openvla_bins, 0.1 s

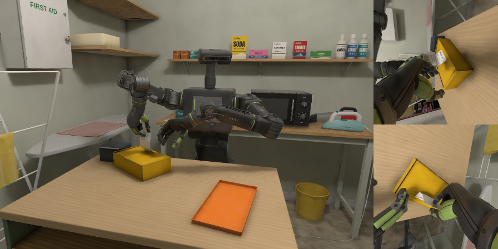R -184 35 1119, 34 64 69, -68 67 -28, 4, tips 15 34 124, 15 61 126, 6 44 74, -10 40 66, -21 39 60. L -78 82 1057, -52 81 -27, 70 23 -68, 47, tips 15 -16 124, 21 -78 126, 4 -78 125, -13 -78 122, -28 -80 109. Base. Camera 445, 1 -98 -21

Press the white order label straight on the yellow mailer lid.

125 130 126 128 128 128 9 128 128 128 128 128 128 128 128 128 128 128 128 128 128 128 128 128 128 128 128 128 126 128 128 128 128 128 128 128 128 128 128 128 128 128 128 128 128 128 128
